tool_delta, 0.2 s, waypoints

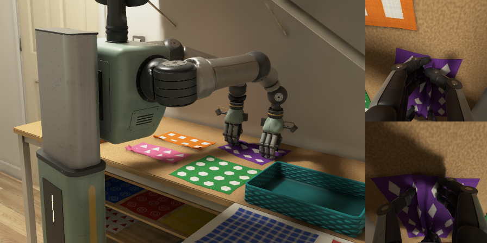R 374 575 1561, 0 100 -1, -61 -1 -79, 46, tips 0 -33 145, 23 31 146, 0 31 147, -23 31 147. L 235 572 1672, 0 100 0, 61 0 79, 0, tips 0 7 144, 23 -2 144, 0 -11 148, -23 -2 144. Base. Camera 1373, 1 28 96, 100 -3 0

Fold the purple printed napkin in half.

R500500503500500500499t500501500i500499500m500499500r500498500 L500500502500500500499t500491496i500501499m500511496r500502499 B500500500
